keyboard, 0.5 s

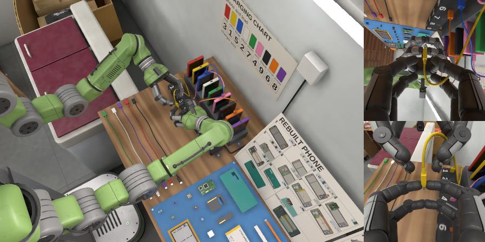R -31 1018 515, -56 55 63, 75 0 66, 3, tips 18 -10 130, 18 9 130, -18 6 129, -18 -6 129. L -43 959 529, 61 44 -66, 73 3 69, 24, tips 18 20 147, 18 -20 146, -18 -20 147, -18 20 146. Base. Camera 1172, -1 91 42, 100 2 0

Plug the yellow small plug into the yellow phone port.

R> x3 L> d7 f5 s8 x1
